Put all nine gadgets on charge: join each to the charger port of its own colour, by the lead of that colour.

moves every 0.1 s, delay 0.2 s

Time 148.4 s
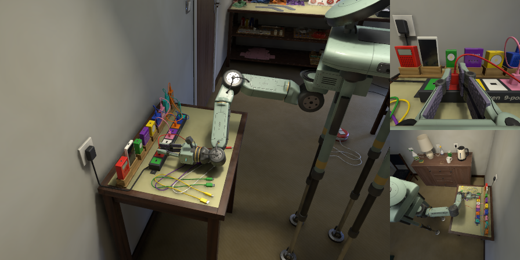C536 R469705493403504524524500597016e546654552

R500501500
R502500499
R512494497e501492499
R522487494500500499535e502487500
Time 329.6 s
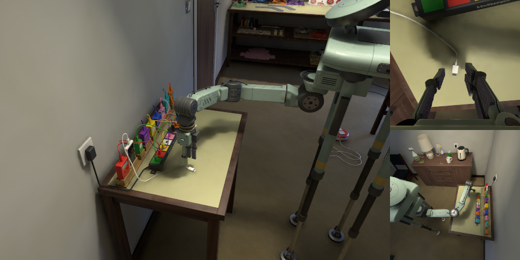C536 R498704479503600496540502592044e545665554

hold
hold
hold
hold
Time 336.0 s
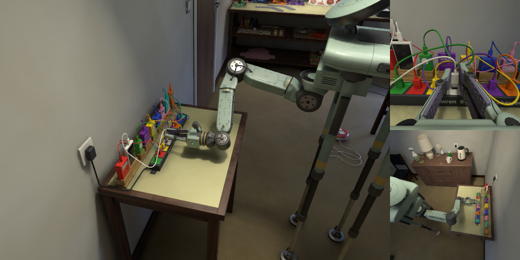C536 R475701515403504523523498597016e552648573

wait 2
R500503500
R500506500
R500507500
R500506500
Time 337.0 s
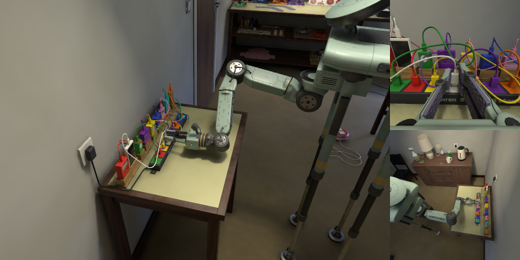C536 R474703515403504523523498597016e551650573

R500508500
R500507500500500498500
hold
hold
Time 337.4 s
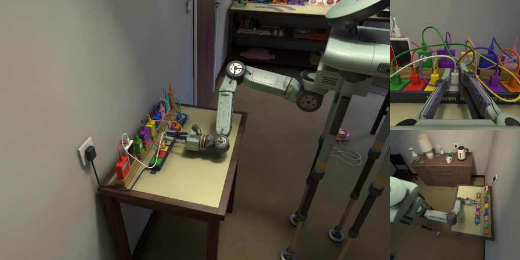C536 R475704515403502524524499597016e551651572

R499510500
R499513500
R500515500
R500513500
R499514500
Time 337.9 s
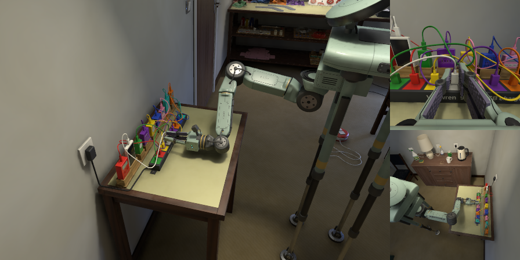C536 R474705515403502524524498597016e551652572

hold
hold
R500509500e500497498
R500505500e501494500
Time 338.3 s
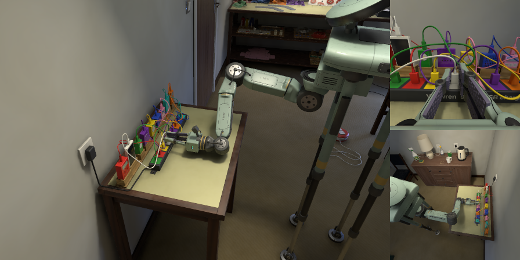C536 R475705515403501524524498597016e550653572

R500501500
R500499500
hold
hold
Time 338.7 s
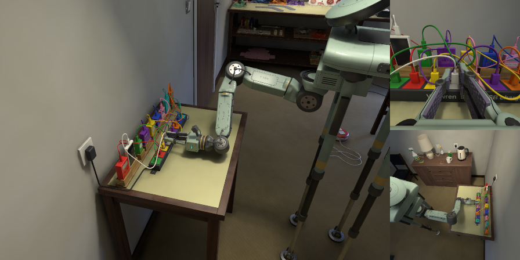C536 R474705515403503524524498597016e551651572

hold
R501501500500500500510
R501501500500500500509
hold
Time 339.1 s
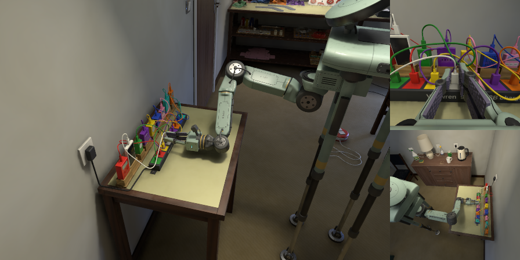C536 R474705515403504524524498597016e551651572

hold
R501500499
R511497497
R523494494
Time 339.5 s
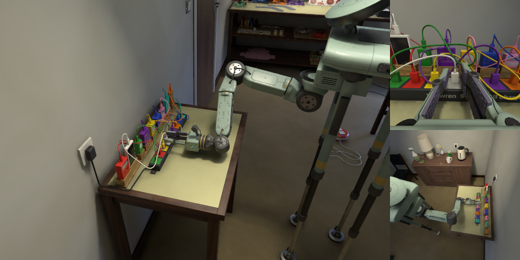C536 R475705515403504524524498597025e551651572

R531486491500500498500
R536478489499500496540
R535469488497501492540e508475506
R531465488496501488540
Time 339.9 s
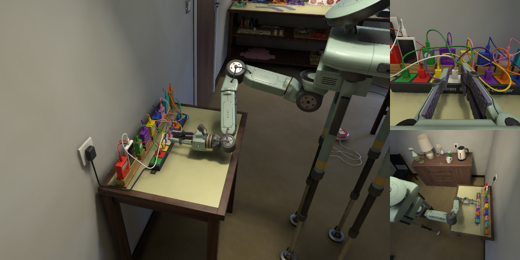C536 R483702512403505523523498597025e551649573

R529464488496500486540
R527465489496500487540
R522472491496501490540
R518477492497501492540
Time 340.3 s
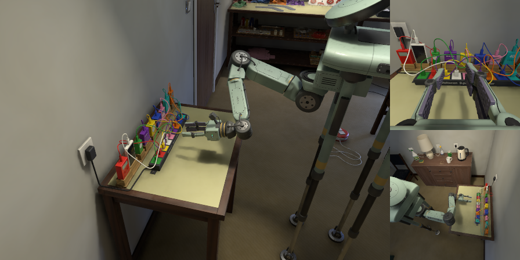C536 R498688507405523523523499597050e556638576

R512484495498500494540
R508489496499500496540
R504495498500500499535
R501498499500500500500
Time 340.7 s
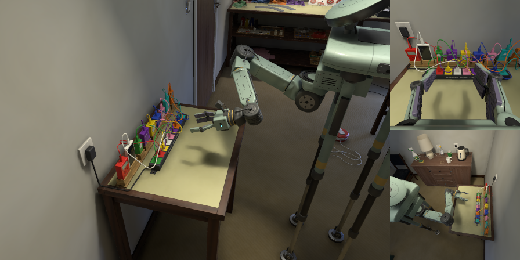C536 R506678504409536522523500597085e558633578

hold
hold
hold
hold
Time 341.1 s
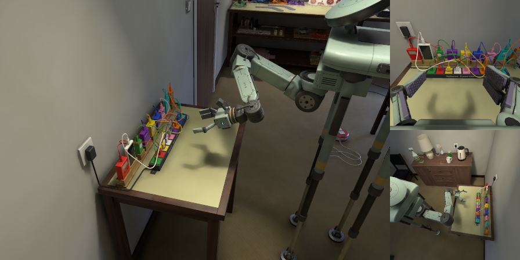C536 R507676504410537522523500597119e559633578

hold
hold
hold
hold
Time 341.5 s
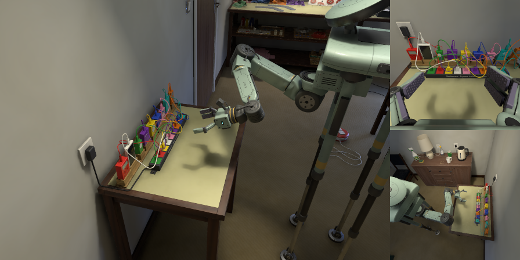C536 R507676504410537522523500597120e559633578

hold
hold
hold
hold
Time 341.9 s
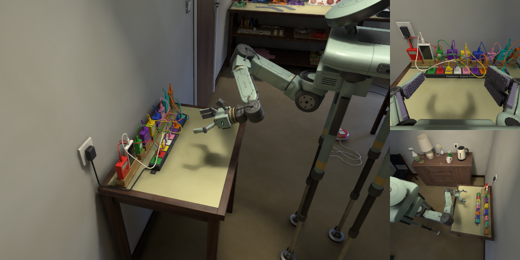C536 R507676504410537522523500597120e559633578

done
